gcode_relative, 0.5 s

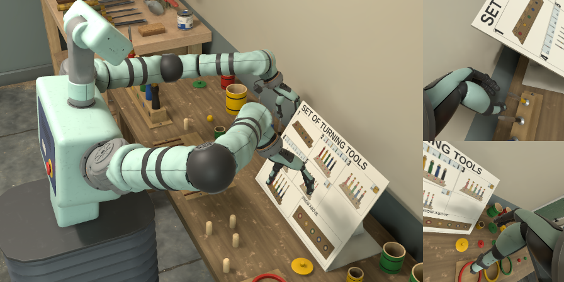R 463 -324 265, 0 0 -100, 78 -63 0, 81, tips 13 -10 103, 18 89 104, 3 90 105. L 699 83 166, -1 0 -100, -84 54 1, 24, tips 13 -21 105, 20 -58 105, 5 -58 106. Base. Camera -127 -1209 1146, 32 75 -58, 92 -40 0

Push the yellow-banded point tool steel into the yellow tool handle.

T2 G91 G1 X-1.1 Y-15.5 Z-21.8 A0.1 B-1.0 C0.0 S24.1
